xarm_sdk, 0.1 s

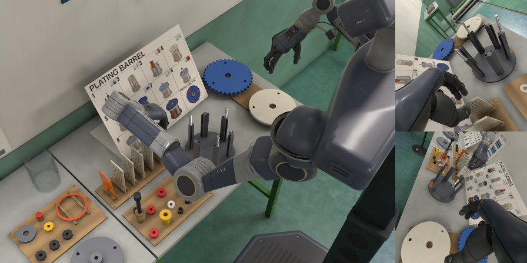R 363 -278 235, 0 0 -100, 47 88 0, 84, tips 15 -3 124, 24 96 125, 6 96 125, -10 40 66, -21 39 60. L 555 148 141, 0 0 -100, 11 99 0, 20, tips 15 -29 124, 24 -64 125, 6 -64 125, -10 -41 66, -21 -39 60. Base. Camera -102 819 1331, 37 -50 -78, -79 -61 2
right.set_servo_cartesian([363.3, -278.4, 234.9, 179.8, -0.1, 151.7])
right.set_gripper_position(740)
right.move_thumb(15.1, -2.6, 124.4)
right.move_index(23.9, 96.0, 125.2)
right.move_middle(6.2, 96.1, 125.3)
right.move_ring(-10.0, 40.2, 66.1)
right.move_little(-21.4, 39.2, 59.7)
left.set_servo_cartesian([554.9, 148.1, 141.3, -179.8, 0.1, 173.5])
left.set_gripper_position(174)
left.move_thumb(14.9, -29.2, 124.1)
left.move_index(23.9, -64.1, 124.9)
left.move_middle(5.8, -63.7, 124.9)
left.move_ring(-9.5, -40.5, 66.1)
left.move_little(-21.4, -39.3, 59.5)
base.move(0.0, 0.0, 0.0)

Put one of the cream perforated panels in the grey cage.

right.set_servo_cartesian([362.9, -278.4, 235.0, 179.8, -0.1, 151.7])
right.set_gripper_position(741)
right.move_thumb(15.3, -2.9, 124.3)
right.move_index(23.8, 95.8, 125.6)
right.move_middle(5.9, 96.5, 125.3)
right.move_little(-21.2, 39.2, 59.8)
left.set_servo_cartesian([556.6, 149.0, 124.6, -180.3, -0.2, 173.5])
left.set_gripper_position(139)
left.move_thumb(14.9, -33.2, 124.2)
left.move_index(23.8, -61.1, 124.9)
left.move_middle(5.8, -60.7, 124.9)
left.move_ring(-9.6, -40.8, 66.1)
left.move_little(-21.1, -39.6, 59.6)
base.move(-0.2, 0.1, 0.0)
